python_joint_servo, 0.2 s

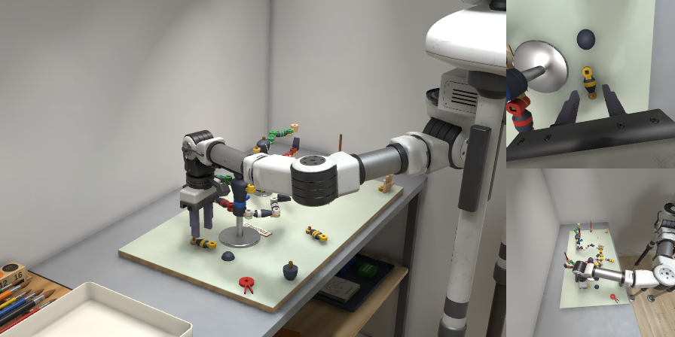R joints -73 86 93 84 94 87 160, 738 293 74, -1 -1 -100, -14 99 0, 43. Torso joints 669. Base. Camera -317 1373 866, 59 -71 -38, -77 -64 1
arm.servo_j([-1.266, 1.496, 1.622, 1.465, 1.632, 1.520, 2.801])
arm.gripper.move(0.043)
torso.move(0.669)
base.move(0.000, 0.000, 0.000)

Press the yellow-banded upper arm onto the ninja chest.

arm.servo_j([-1.283, 1.485, 1.635, 1.489, 1.644, 1.504, 2.842])
